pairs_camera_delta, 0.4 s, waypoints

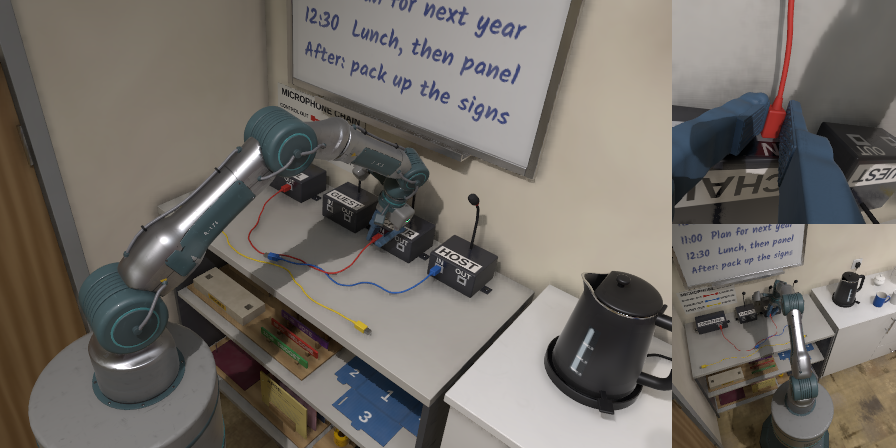R 99 32 1453, -27 64 72, -68 -66 32, 15. Base. Camera 1663, 3 -82 -57

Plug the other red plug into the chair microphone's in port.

position x=-1 y=+1 z=+0 rotation rx=+0.0 ry=-0.4 rz=-0.2 grip=+17 | base forward=+0 left=+0 turn_left=+0.0
